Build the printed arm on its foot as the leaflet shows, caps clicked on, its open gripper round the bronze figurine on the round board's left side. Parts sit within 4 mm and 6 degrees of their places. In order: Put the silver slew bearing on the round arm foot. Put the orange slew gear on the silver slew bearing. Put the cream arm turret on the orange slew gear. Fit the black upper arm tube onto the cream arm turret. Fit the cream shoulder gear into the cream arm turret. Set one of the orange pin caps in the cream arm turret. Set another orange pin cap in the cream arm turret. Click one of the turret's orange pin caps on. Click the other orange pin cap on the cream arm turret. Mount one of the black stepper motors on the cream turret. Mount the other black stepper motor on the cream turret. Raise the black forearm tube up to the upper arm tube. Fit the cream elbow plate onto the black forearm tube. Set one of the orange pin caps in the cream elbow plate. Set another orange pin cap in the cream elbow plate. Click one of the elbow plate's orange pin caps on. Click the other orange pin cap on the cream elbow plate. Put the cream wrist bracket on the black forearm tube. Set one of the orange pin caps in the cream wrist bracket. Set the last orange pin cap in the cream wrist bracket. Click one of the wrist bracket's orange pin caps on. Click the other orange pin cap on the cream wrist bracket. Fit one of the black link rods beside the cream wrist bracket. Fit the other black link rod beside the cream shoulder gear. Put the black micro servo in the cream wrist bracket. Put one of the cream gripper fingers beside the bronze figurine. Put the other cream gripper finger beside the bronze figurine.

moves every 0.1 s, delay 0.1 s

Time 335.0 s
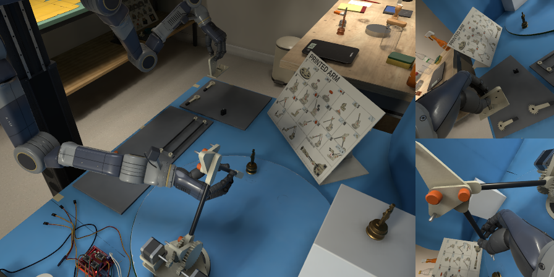C540 R512652396587497549547535419008t515532625i521555626m504555626r488552622l472554609e381652417 L508656567500600500415500553002t515461624i523444625m506444625r490457556l478458551e435647549

Rt502519494i499494497m500497498
R498499500500499500500i499492497m501496498
R497499501i499491497m501494498
R495499502500498500500i499490496r500499500l500499500
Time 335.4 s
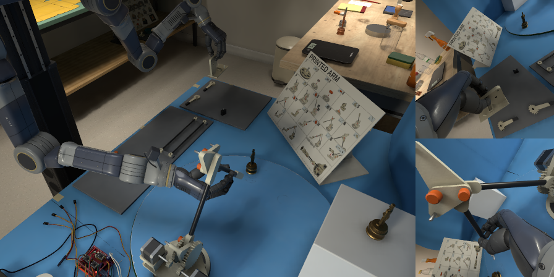C540 R512652396587498550547535419005t515536624i521556626m504556625r488551622l472553609e381653417 L508656567500600500415500553002t515462624i522444625m506445625r490457556l478458551e435647549

R493499503500496500500
R493499502500496499500
R495499502500497499500
R496499501500498500500
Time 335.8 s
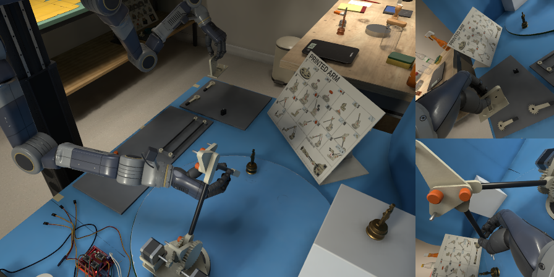C540 R509652397584497554551535422005t515535624i520556625m504555625r488550622l472552609e379653416 L508656567500600500415500553002t515462624i522444625m506445625r490457556l478458551e435647549

Lt503474488m499512493
hold
hold
L499499493
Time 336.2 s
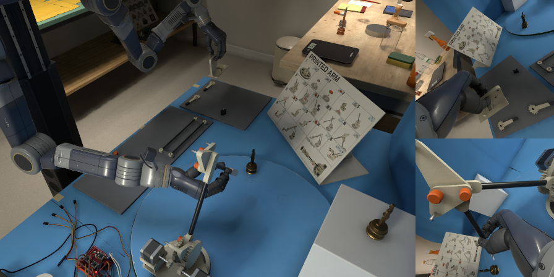C540 R509652398584498555552535422005t515535624i520556625m504555625r488550622l472552609e379653416 L508656567500600500415500553002t514462624i521444625m504445625r490457556l478458551e435647549

L499500485
L499501475
L499501465
L500502455t502474488i499516493m501511494
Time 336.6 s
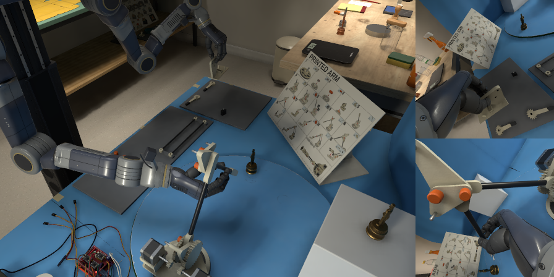C540 R509652398584498555552535422005t515535624i520556625m504555625r488550622l472552609e379653416 L508657559500600500415500553002t514462624i521444625m504445625r490457556l478458551e433649544

L500502450
L500502447
L500503447
L500503447t502474489i497514494m500513494e491505488
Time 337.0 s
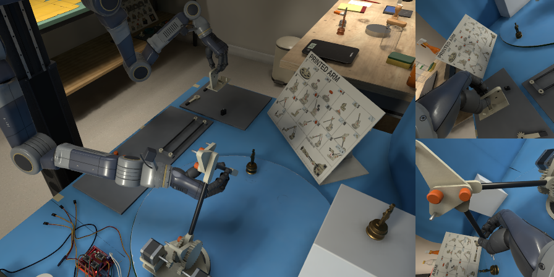C540 R509652397584498555552535422005t515535624i520556625m504555625r488550622l472552609e379653416 L508658534500600500415500553002t514461624i524445625m506444625r490457556l478458551e429653535

L500502447
L499502447
L500503446500501499500m498514492
L500503446
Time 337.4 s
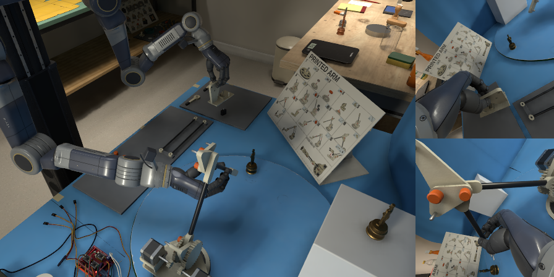C540 R509652397584498555552535422005t515535624i520556625m504555625r488550622l472552609e379653416 L509660513500600501415500553002t514462624i524445625m508444626r490457556l478458551e427654531

L500502447500500500500
L500503448
L500503448t503473488i497512495m496515493
L500502447
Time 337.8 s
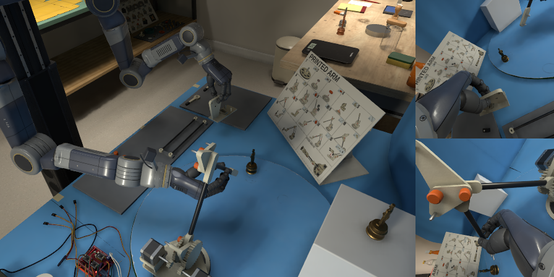C540 R509652397584498555552535422005t515535624i520556625m504555625r488550622l472552609e379653416 L509661490500600501415499553002t514462624i524446625m509444625r490457556l478458551e431653529

L500502447501500499500
L500503447e527492495
L500503447t505473488m499514492
L500503448
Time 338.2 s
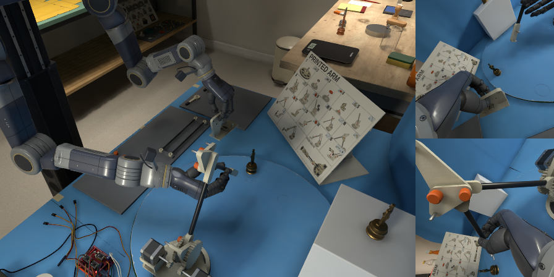C540 R509652397584498555552535422005t515535624i520556625m504555625r488550622l472552609e379653416 L509663466500600503415499553002t514462624i525446625m506444626r490457556l478458551e442650526

L500502448
L500502447
L501502448
Rt500516495i500491497 L502502452
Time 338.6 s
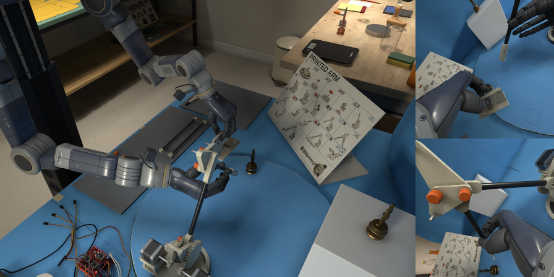C540 R509652397584498555552535422005t515535624i520556625m504555625r488550622l472552609e379653416 L510665439501600503415499553002t514462624i525445625m505444625r490457556l478458551e454644516

L505502457
L507501467
L507500477
L506500487
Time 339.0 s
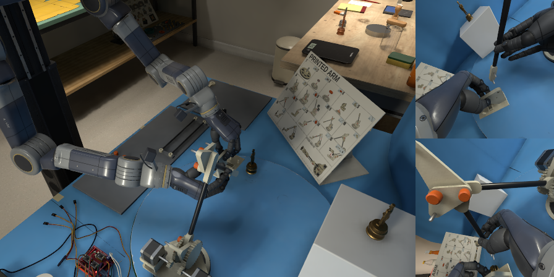C540 R509652397584498555552535422005t515535624i521556626m504555626r488550622l472552609e379653416 L513666423501600502415499553002t514462624i525445625m505444625r490457556l478458551e461638506

L505499495500500500500
L503499499
hold
hold
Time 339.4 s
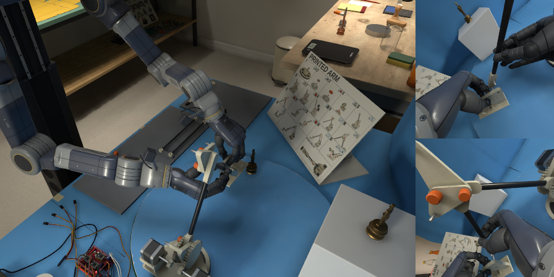C540 R509652397584498555552535422005t515535624i521556626m504555626r488550622l472552609e379653416 L514666422500600502415499553002t514462624i525445625m505444625r490457556l478458551e462637504

hold
Li496513494m501513494
hold
L499499501
Li497514494m498514493
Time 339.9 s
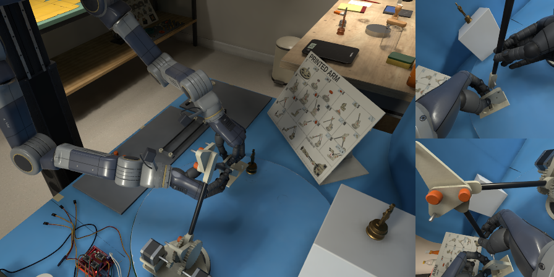C540 R509652397584498555552535422005t515535624i521556626m504555626r488550622l472552609e379653416 L514666422500600502415499553002t514462624i524445625m508444626r490457556l478458551e462637504

hold
L499499501
Rt502516494
hold
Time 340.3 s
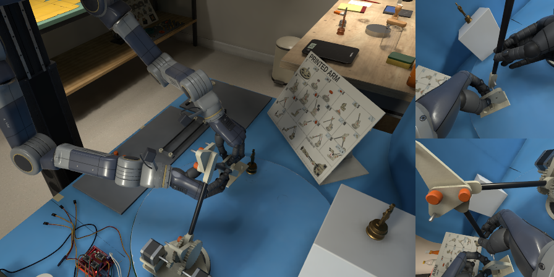C540 R509652397584498555552535422005t515535624i521556626m504555626r488550622l472552609e379653416 L514666422500600502415499553002t515462624i525446625m509444626r490457556l478458551e462637504

L500499500501498499500t505473488i496513494m496515492
L501499499502496498500
L501500498502495498500
L500500499502496499500m501512494
